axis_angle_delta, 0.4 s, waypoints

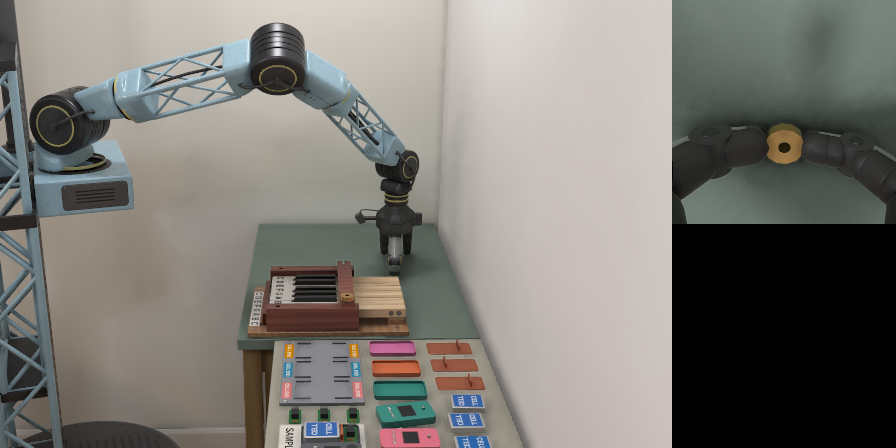R 815 -93 5, 1 0 -100, 40 92 1, 20, tips 0 -22 157, 30 117 164, 0 20 159, -30 117 163. Camera 5 -2009 833, 30 90 -32, 95 -32 0

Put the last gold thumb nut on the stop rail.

position: 0.0 -0.1 0.1; rotation: -0.99 0.15 -0.04 0.6; gripper: 0.5; thumb: 0.0 1.7 -0.9; index: 0.0 -0.9 0.7; middle: 0.0 -2.7 -1.6; ring: 0.0 -0.9 0.7
